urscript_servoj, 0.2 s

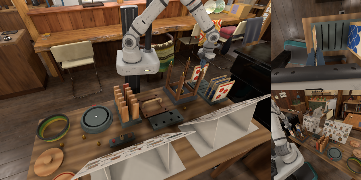R joints -71 34 103 0 43 -35, 232 507 156, 0 0 -100, 96 27 0, 3. Torso joints 544. Base. Camera 1044 -35 693, -74 4 -67, 7 100 -2
servoj([-1.2426, 0.5950, 1.7988, 0.0041, 0.7456, -0.6084])
rq_move(249)
set_torso([0.544])
set_base([0.000, 0.000, 0.0000])

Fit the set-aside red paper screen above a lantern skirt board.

servoj([-1.2443, 0.5541, 1.7885, 0.0036, 0.7965, -0.6062])
rq_move(255)
set_base([0.000, 0.000, 0.0001])
